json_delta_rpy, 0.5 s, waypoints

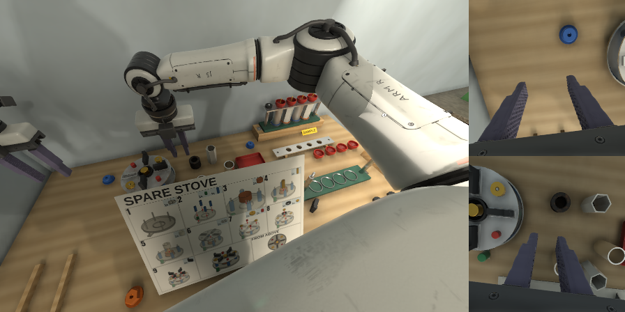R 531 -13 994, 17 -2 -98, -17 -99 -1, 28. L 612 361 976, 0 0 -100, -12 -99 0, 60. Base. Head -24 49. Camera 141 -32 1367, 60 -27 -75, -41 -91 0

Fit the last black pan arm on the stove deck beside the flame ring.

{"right": {"position": {"x": -92.0, "y": -176.8, "z": 41.4}, "rotation": {"roll": 1.8, "pitch": 12.1, "yaw": -13.0}}, "left": {"position": {"x": 0.1, "y": 0.0, "z": 0.0}, "rotation": {"roll": 0.1, "pitch": 0.0, "yaw": 0.0}}, "base": {"forward": -0.1, "left": 0.0, "turn_left": 0.0}}
